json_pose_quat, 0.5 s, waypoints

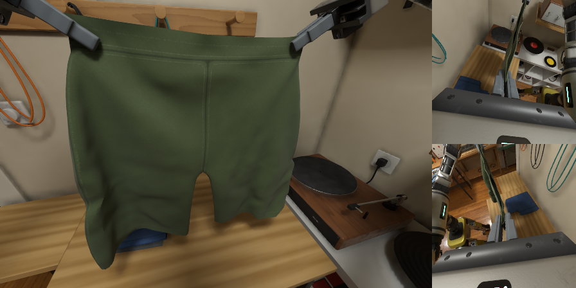R 449 -265 1362, 11 81 -58, 99 -14 0, 8. L 443 88 1362, 11 -78 -62, -99 -14 0, 4. Base. Head -14 29. Camera 128 -22 1341, 85 -22 -48, -25 -97 0
{"right": {"position": [0.449, -0.265, 1.362], "rotation": [0.301, -0.670, -0.583, -0.348], "gripper": 0.008}, "left": {"position": [0.443, 0.088, 1.362], "rotation": [0.286, 0.679, -0.589, 0.333], "gripper": 0.004}, "base": [0.000, 0.000, 0.000], "head": [-0.249, 0.499]}

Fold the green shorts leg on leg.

{"right": {"position": [0.460, -0.267, 1.395], "gripper": 0.005}, "left": {"position": [0.453, 0.089, 1.395], "rotation": [0.286, 0.679, -0.589, 0.332], "gripper": 0.005}}
